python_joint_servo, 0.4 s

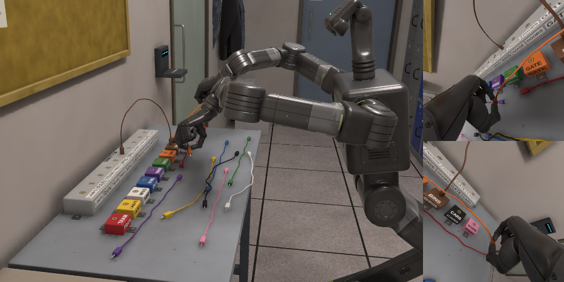R joints 122 54 -103 111 -123 81 -120, 567 -290 957, 12 -29 -95, 99 -8 14, 2, tips 18 34 107, 18 56 109, 7 45 63, -10 42 56, -22 41 51. L joints 110 8 -100 87 59 -106 92, 568 52 896, -1 34 -94, -91 -39 -13, 2, tips 17 -34 107, 18 -56 109, 7 -45 63, -10 -43 56, -22 -41 51. Torso joints 182. Base. Camera 296 1335 1376, 14 -94 -32, -99 -15 1
right.servo_j([2.126, 0.942, -1.804, 1.941, -2.153, 1.414, -2.098])
right.gripper.move(0.002)
right.move_thumb(0.018, 0.034, 0.107)
right.move_index(0.018, 0.056, 0.109)
right.move_middle(0.007, 0.045, 0.063)
right.move_ring(-0.010, 0.042, 0.056)
right.move_little(-0.022, 0.041, 0.051)
left.servo_j([1.919, 0.139, -1.747, 1.515, 1.032, -1.845, 1.607])
left.gripper.move(0.002)
left.move_thumb(0.017, -0.034, 0.107)
left.move_index(0.018, -0.056, 0.109)
left.move_middle(0.007, -0.045, 0.063)
left.move_ring(-0.010, -0.043, 0.056)
left.move_little(-0.022, -0.041, 0.051)
torso.move(0.182)
base.move(0.000, 0.000, 0.000)

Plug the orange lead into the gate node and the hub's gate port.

right.servo_j([2.077, 0.833, -1.715, 1.717, -2.066, 1.288, -1.985])
right.gripper.move(0.000)
right.move_thumb(0.020, 0.055, 0.094)
right.move_index(0.023, 0.035, 0.093)
right.move_ring(-0.010, 0.042, 0.057)
right.move_little(-0.021, 0.041, 0.051)
left.servo_j([1.910, 0.121, -1.709, 1.463, 0.981, -1.802, 1.873])
left.gripper.move(0.000)
left.move_thumb(0.020, -0.054, 0.095)
left.move_index(0.023, -0.035, 0.093)
left.move_middle(0.007, -0.045, 0.062)
left.move_little(-0.021, -0.041, 0.052)
torso.move(0.183)
